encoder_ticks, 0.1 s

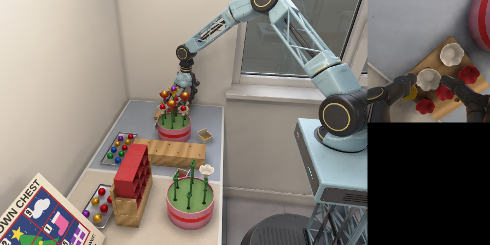R joints 53 51 23 85 -21 48 -71, 669 -470 77, 2 3 -100, 69 73 3, 44, tips 0 -35 176, 30 117 163, 0 32 178, -30 117 164. Torso joints 485. Base. Camera 473 820 786, 13 -83 -54, -99 -16 0
2650,2630,2307,3011,1808,2597,1246,44,0,-35,176,30,117,163,0,32,178,-30,117,164,485,0,0,2048

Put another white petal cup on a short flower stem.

2659,2582,2321,3009,1827,2647,1235,29,0,-32,175,30,111,167,0,27,177,-30,113,166,485,0,0,2048
